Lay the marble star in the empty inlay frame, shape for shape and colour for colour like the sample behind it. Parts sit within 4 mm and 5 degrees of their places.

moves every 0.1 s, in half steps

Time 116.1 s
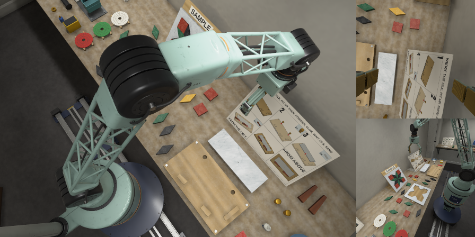C571 R588741352500600500580500560176e489611308

hold
B497500500
B489500500
B478500500
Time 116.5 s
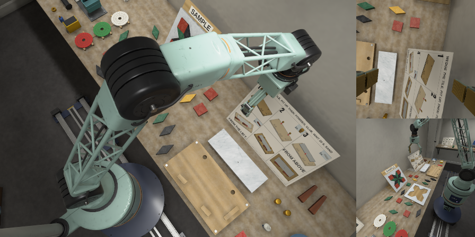C571 R589741351500600500580500560176e490611307

B466500500
B456500500
B448500500
B442501500
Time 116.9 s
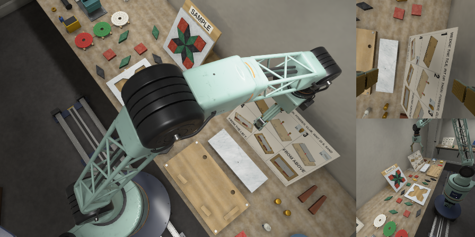C571 R601741335500600500580500560176e500611293

B438501500
B436500501
B435500501
B437500500
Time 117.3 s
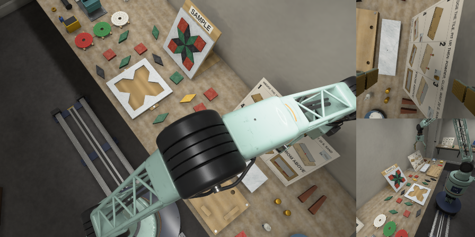C571 R617741314500600500580500560176e516611272

B442500500
B448500500
B456500500
B465501500
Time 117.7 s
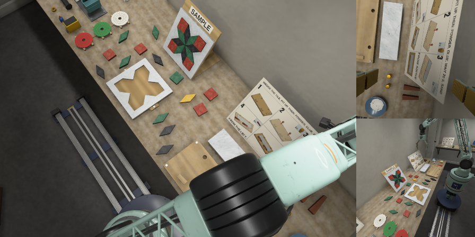C571 R630741297500600500580500560176e529611254

B476501500
B486500500
hold
hold
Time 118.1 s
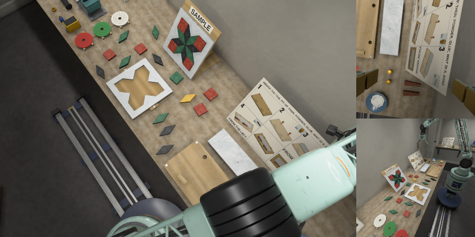C571 R633741293500600500580500560176e534611248

hold
hold
hold
hold
R478500510500512500460
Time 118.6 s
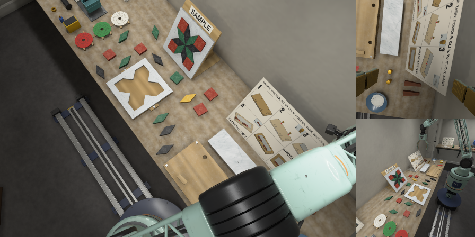C571 R633741293500600500580500560176e533611248

R453500521500524500460
R422500533500530500460
R404500542500530500460
R393500546500530500460
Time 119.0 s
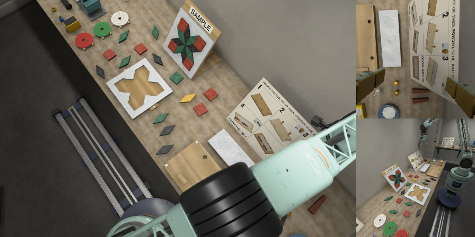C571 R618742299501600500590499543144e524607249

R392500548500530502460
R395502546501530504460
R395502546501530504460
R395500546501530504460
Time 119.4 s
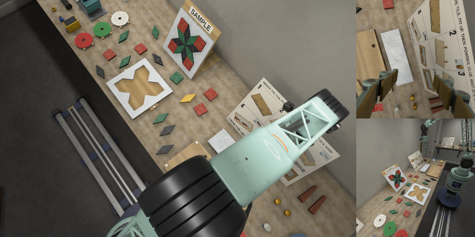C571 R596742309502600500598499522087e510601250

R392500548501528504463
R393502546501528504500
R393502546501530504500
R395500546501530504500
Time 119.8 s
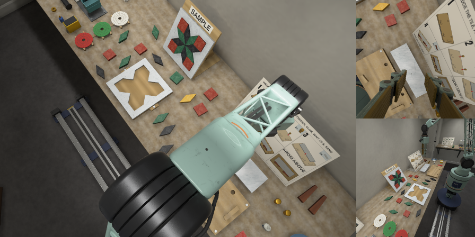C571 R574743319502600499600498500050e497598251

R394500548501530504500
R392502548503530505500
R394502548503530505500
R395502546503530505500
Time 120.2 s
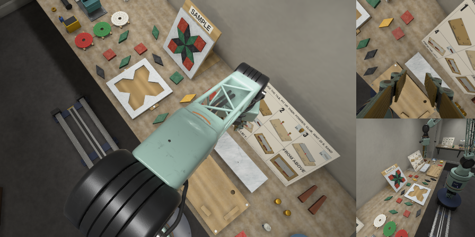C571 R551743329502600499597497478050e487596251

R394502548503530505500
R390502547503530507500
R392502548501528506500
R394502548501528506500
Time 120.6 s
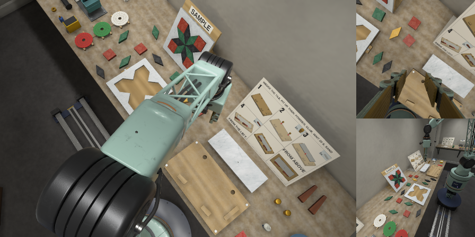C571 R529743339502600499590497457050e479595252

R392502548503530505500
R392502548503530505500
R392502548503530507500
R396512548503530507500
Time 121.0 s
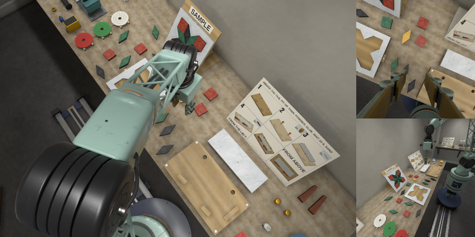C571 R507744349503600499578497438050e473595256

R401526545503530507500
R417558538503530507500
R437586530503530505500
R457604520503530505500
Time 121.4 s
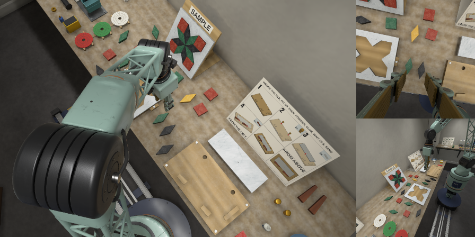C571 R489755356502600499563498422050e469598266

R471610512503530505500
R484614507503530505500
R491616506503530505500
R495614503504530503500
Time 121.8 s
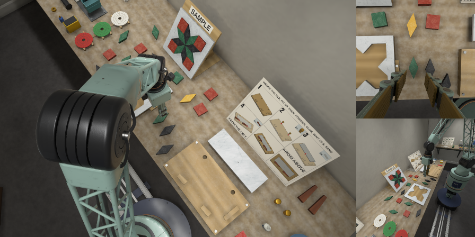C571 R485778358501600499544499410050e471605283

R500610502504528501500
R500586500504522501500
R502560500502516500500
R502528500502510500500
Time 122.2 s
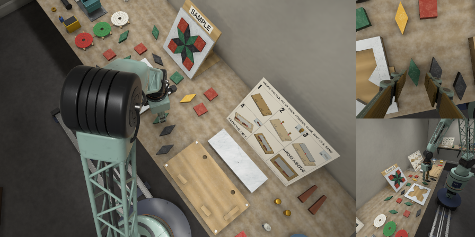C571 R484797358500600499528499404050e473612297

hold
R500500498
hold
hold
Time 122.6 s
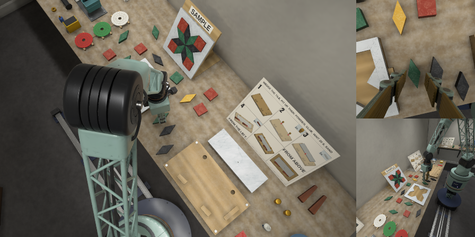C571 R485798358500600500526500404050e474613298

hold
R500500502
hold
R500500502
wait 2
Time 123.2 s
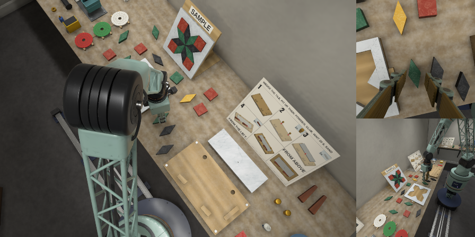C571 R484798359500600500526500404050e474613298

hold
R498528502500504500500
R493556503500506500500
R493560503
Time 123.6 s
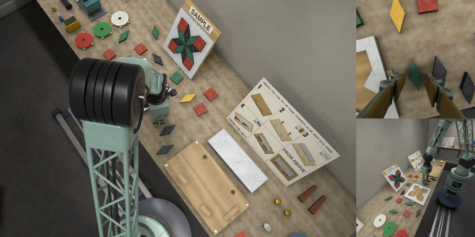C571 R484806359500600499524500403050e474616303

R498536502
R500516500
hold
hold
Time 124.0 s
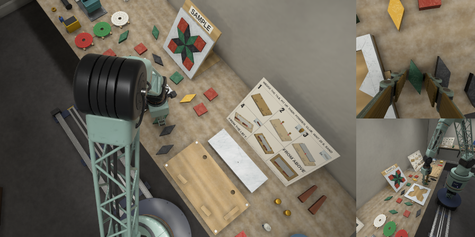C571 R484809359500600500524500403050e475619307

R500498498500500500478
hold
R500500500
hold
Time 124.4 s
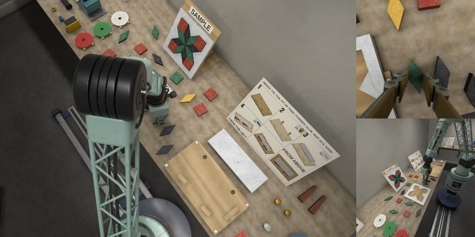C571 R484809359500600500524500403037e475619307

hold
hold
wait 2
R500480500
R497460504500496500500
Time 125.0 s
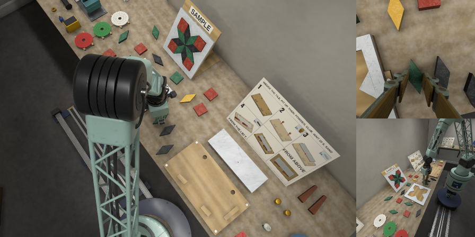C571 R484808359500600500524500403036e474618306

R487444514500478500500
R476446530500456500500
R462462545498442500500
R454480556500440500500
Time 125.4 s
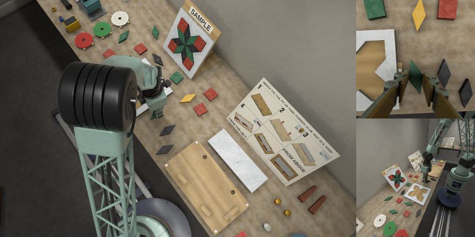C571 R479797364500600500549500413036e470614300

R449496561500442500500
R449498561502442502500
R449500561502442502500
R449504561502440502500
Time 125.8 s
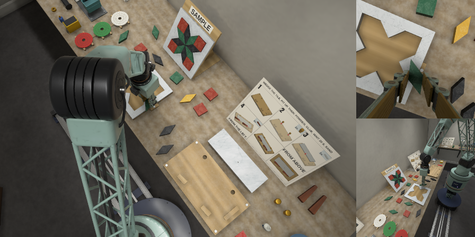C571 R468796377501600499581498441036e464618307

R449508561504442503500
R454514556504444503500
R468520538504454503500
R482522521504466503500
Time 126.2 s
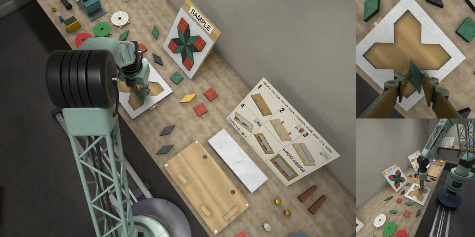C571 R459799388501600499597499478036e458623314

R494514507504482503500
hold
R502500498
hold
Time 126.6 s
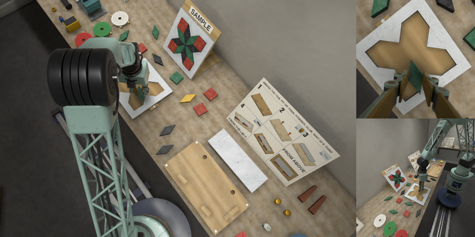C571 R458800389500600500599500486036e459624315

hold
hold
R498500500
R498504500
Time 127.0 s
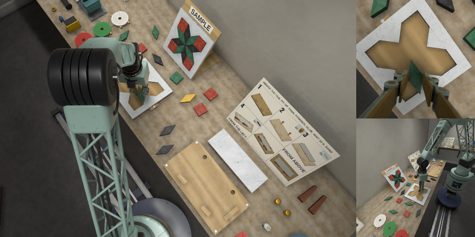C571 R458801389500600500599500485036e459624315

R500506500
R500508500
R500510500
R500512500
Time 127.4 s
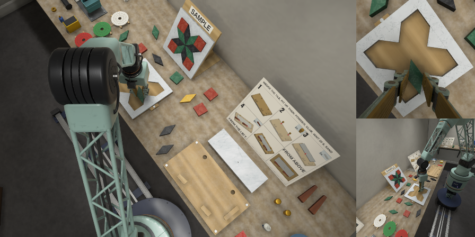C571 R458803389500600500599500485036e459625316

R500516498
R501516496
R501512496
hold
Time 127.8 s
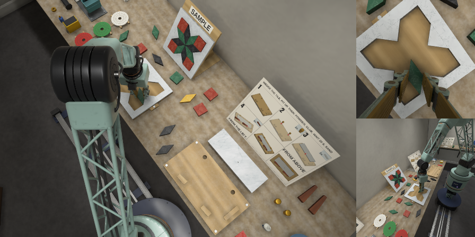C571 R458806389500600500599500485036e459626318

hold
hold
R500500500500500500514
R500500500500500500510
hold
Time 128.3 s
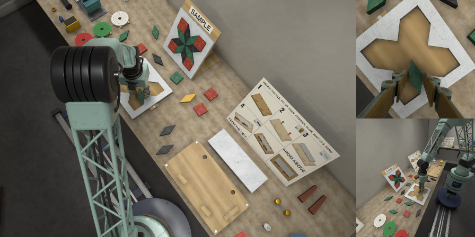C571 R458805389500600500599500485051e459626318

hold
hold
hold
R502480502
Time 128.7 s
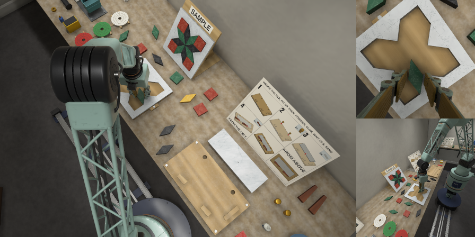C571 R458805389500600500599500485047e459626318

R502460511500500500503
R507454544
R514464584498502500500
R517482608
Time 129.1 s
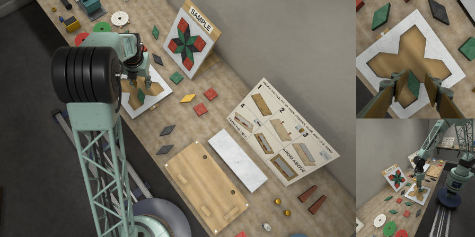C571 R460796400500600500599500484050e459626317

R518494614500504500500
R519504616
R519504618
R517504618504502499500
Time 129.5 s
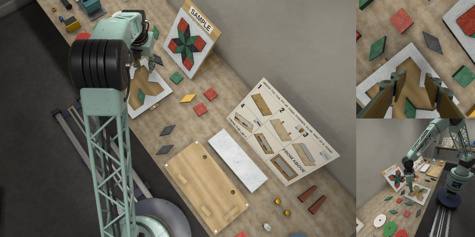C571 R464796424500600498599500483050e462638331

R517504616504504499500
R519504616504504499500
R519504618
R519506618506504499500
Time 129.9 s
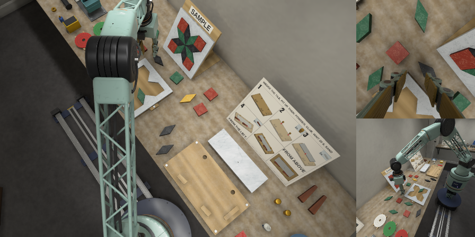C571 R468796448500600498598499481050e464654344

R519504616
R519504616506504501500
R516506613
R514510601504502499500
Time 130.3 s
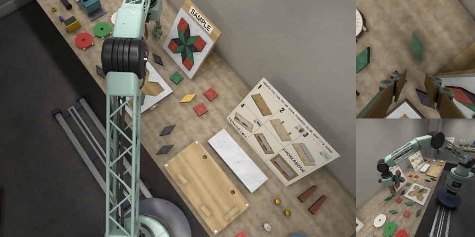C571 R472796471499600498598500478050e466675358

R513510588
R513512578506502499500
R510518561
R505524544
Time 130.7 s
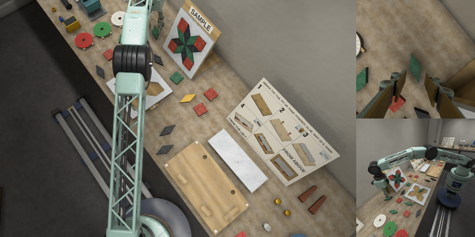C571 R475799485500600499597500477050e468699368

R503520525
hold
hold
R500500502
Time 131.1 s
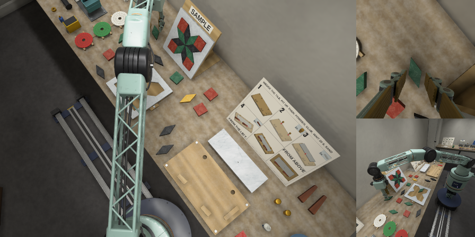C571 R475800487500600500597500477050e468704370

R500504502
R499520504500502500500
R499540506
R499546504
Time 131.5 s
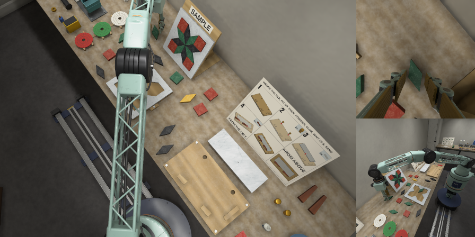C571 R475806488500600499597500476050e468707371

R500532502
R500512502
hold
hold
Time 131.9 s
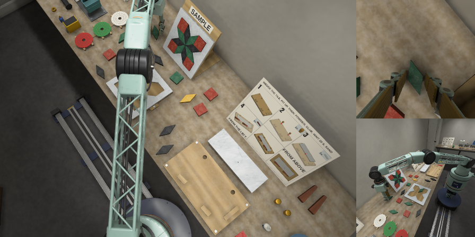C571 R475809488500600500597500476050e468709371

R500498500500500500478
hold
hold
hold
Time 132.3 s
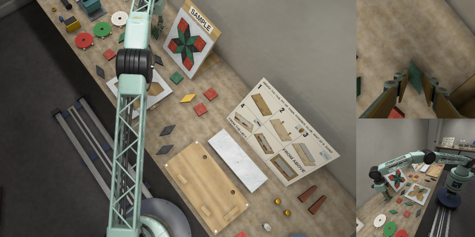C571 R475808488500600500597500476037e468709371

R500502500
hold
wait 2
R500480500
R499460496
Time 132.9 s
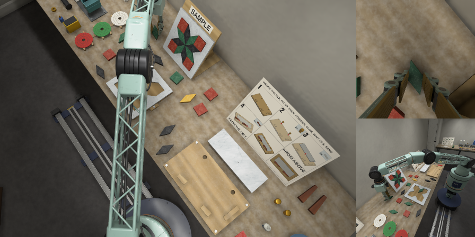C571 R475808488500600500597500476036e468709371

R493444476
R487446454500498500500
R482454437
R479470424500496500500
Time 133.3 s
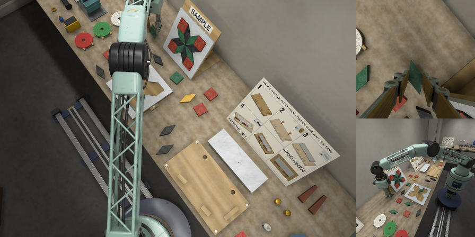C571 R472797480500600501597500477036e466688364

R475488413
R470494404498496500500
R468496398
R468496394494496501500
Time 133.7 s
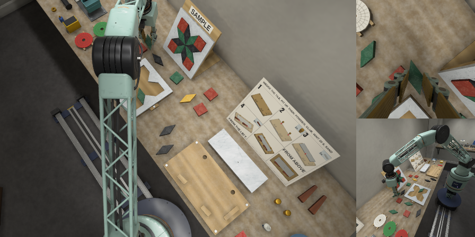C571 R466796461500600503598500480036e463663351

R471498392
R470496394494498501500
R468498394494496501500
R468498394
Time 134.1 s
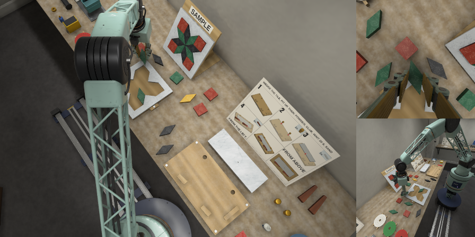C571 R460796438500600502598500482036e459646338

R470500396494496501500
R471506402
R473512411496498501500
R481520441496498501500
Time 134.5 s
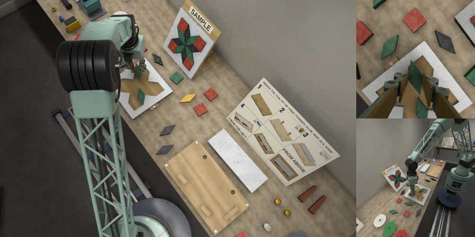C571 R454797417500600502599500484036e456635327

R491522472
R499516496494498501500
hold
hold
